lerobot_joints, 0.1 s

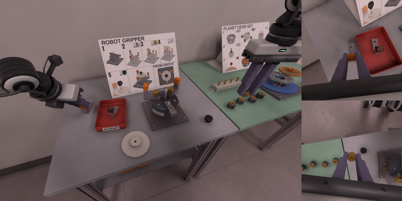R joints 103 55 -85 86 -83 106 -147, 494 -342 197, 0 0 -100, 1 100 0, 24. L joints 88 64 -88 117 -115 71 52, 534 274 103, 51 -4 -86, -7 -100 0, 23. Torso joints 361. Head -1 43. Camera 153 -1 476, 73 -1 -68, -2 -100 0
{"right_j1.pos": 103.2, "right_j2.pos": 54.7, "right_j3.pos": -85.5, "right_j4.pos": 86.2, "right_j5.pos": -83.1, "right_j6.pos": 105.5, "right_j7.pos": -146.8, "right_grip.pos": 19, "left_j1.pos": 87.8, "left_j2.pos": 63.8, "left_j3.pos": -87.6, "left_j4.pos": 116.7, "left_j5.pos": -114.6, "left_j6.pos": 70.9, "left_j7.pos": 52.5, "left_grip.pos": 18, "t1.pos": 361.3, "pan.pos": -1.2, "tilt.pos": 43.0}

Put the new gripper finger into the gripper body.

{"right_j1.pos": 103.2, "right_j2.pos": 54.8, "right_j3.pos": -85.5, "right_j4.pos": 86.2, "right_j5.pos": -83.1, "right_j6.pos": 105.5, "right_j7.pos": -146.9, "right_grip.pos": 0, "left_j1.pos": 91.9, "left_j2.pos": 54.6, "left_j3.pos": -87.0, "left_j4.pos": 117.7, "left_j5.pos": -113.9, "left_j6.pos": 79.4, "left_j7.pos": 63.8, "left_grip.pos": 0, "t1.pos": 361.7, "pan.pos": -1.3, "tilt.pos": 42.9}
